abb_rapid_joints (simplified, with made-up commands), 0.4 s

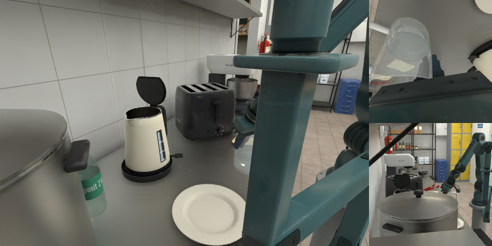R joints -42 5 143 22 15 46, 295 131 101, 43 -10 -90, 22 98 0, 10. Camera -41 648 412, 71 -60 -37, -65 -76 -2
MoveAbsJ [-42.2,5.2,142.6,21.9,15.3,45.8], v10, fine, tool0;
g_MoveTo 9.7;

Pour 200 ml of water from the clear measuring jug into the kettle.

MoveAbsJ [-42.5,3.9,141.7,22.2,17.3,45.2], v30, fine, tool0;
g_MoveTo 0.0;
